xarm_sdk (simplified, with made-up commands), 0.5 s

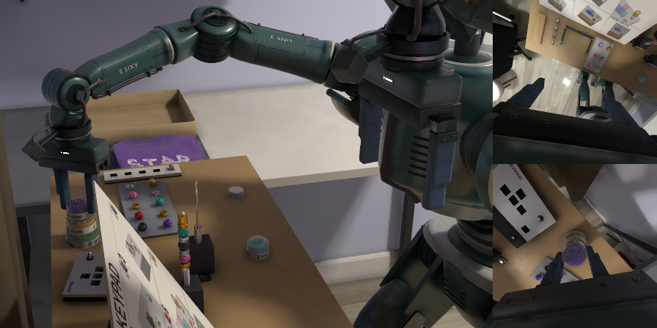R 608 -258 74, 0 0 -100, 75 -66 0, 42. L 350 301 329, 0 0 -100, 0 -100 0, 110. Base. Camera 763 872 654, -35 -84 -42, -92 39 0
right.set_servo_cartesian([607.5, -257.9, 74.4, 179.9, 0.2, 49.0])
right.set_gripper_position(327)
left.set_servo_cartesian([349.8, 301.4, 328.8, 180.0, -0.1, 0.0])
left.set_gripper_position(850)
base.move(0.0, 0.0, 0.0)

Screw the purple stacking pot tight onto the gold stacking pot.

right.set_servo_cartesian([607.4, -258.1, 73.5, 180.1, -0.3, 48.6])
right.set_gripper_position(466)
left.set_servo_cartesian([350.6, 301.1, 328.5, 180.0, 0.0, 0.0])
